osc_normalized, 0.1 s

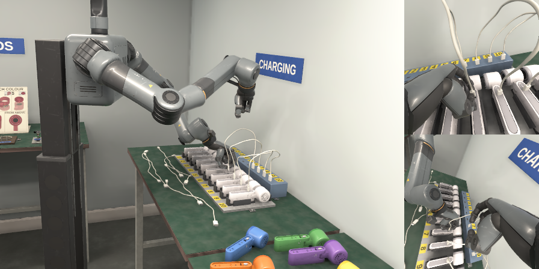R 587 21 322, -9 -1 -100, 20 98 -3, 6, tips 17 30 108, 25 62 109, 6 44 75, -13 40 66. L 568 90 78, 22 -36 -91, -84 -55 2, 0, tips 16 -35 108, 24 -52 109, 6 -45 63, -14 -43 56. Base. Camera 438 -1431 627, 1 97 -25, 100 1 5

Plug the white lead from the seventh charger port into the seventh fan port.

[0.000, 0.000, 0.000, 0.000, 0.000, 0.000, 0.87, 0.000, 0.000, 0.000, 0.000, 0.000, 0.000, 0.000, 0.000, 0.000, 0.000, 0.000, 0.000, 0.002, 0.002, -0.011, 0.000, 0.000, 0.008, 1.00, 0.000, 0.000, 0.000, 0.000, 0.000, 0.000, 0.000, 0.000, 0.000, 0.000, 0.000, 0.000, 0.000, 0.000, 0.000]
